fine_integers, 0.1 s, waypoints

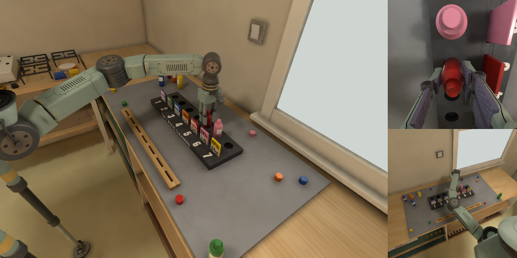R 874 -59 86, 0 0 -100, -100 0 0, 33. Base. Camera 431 -614 606, 43 64 -64, 84 -54 2
87415,-5884,8619,22155,-22217,-37,3333,0,0,0

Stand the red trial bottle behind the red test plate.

87412,-5885,8519,22193,-22268,13,5151,51,67,-2
